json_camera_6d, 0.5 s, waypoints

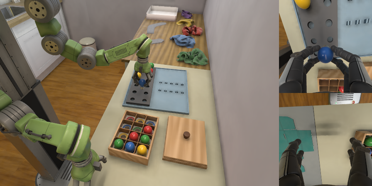R -169 303 611, 0 74 67, 23 -66 72, 126, tips 18 -74 147, 18 74 147, -18 74 147, -18 -74 147. L 17 -65 1044, 0 73 68, 96 20 -21, 26, tips 19 21 146, 18 -21 146, -18 -22 146, -18 22 146. Base. Camera 784, 0 -74 -67
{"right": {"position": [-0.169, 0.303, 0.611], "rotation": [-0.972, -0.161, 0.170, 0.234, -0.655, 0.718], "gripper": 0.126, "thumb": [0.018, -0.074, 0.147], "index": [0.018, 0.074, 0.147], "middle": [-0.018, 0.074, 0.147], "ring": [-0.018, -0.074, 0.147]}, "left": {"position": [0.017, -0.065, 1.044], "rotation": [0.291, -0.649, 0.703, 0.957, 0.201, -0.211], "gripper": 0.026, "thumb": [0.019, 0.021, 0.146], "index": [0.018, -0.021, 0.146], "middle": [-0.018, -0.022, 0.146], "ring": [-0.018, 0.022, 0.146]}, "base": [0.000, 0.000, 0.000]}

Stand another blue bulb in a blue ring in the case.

{"right": {"position": [-0.169, 0.303, 0.611], "rotation": [-0.972, -0.160, 0.170, 0.234, -0.656, 0.718], "gripper": 0.126, "thumb": [0.018, -0.074, 0.147], "index": [0.018, 0.074, 0.147], "middle": [-0.018, 0.074, 0.147], "ring": [-0.018, -0.074, 0.147]}, "left": {"position": [-0.042, 0.061, 0.906], "rotation": [0.292, -0.644, 0.707, 0.956, 0.204, -0.209], "gripper": 0.011, "thumb": [0.018, 0.014, 0.144], "index": [0.018, -0.012, 0.143], "middle": [-0.018, -0.011, 0.142], "ring": [-0.018, 0.011, 0.143]}, "base": [0.000, 0.000, 0.000]}
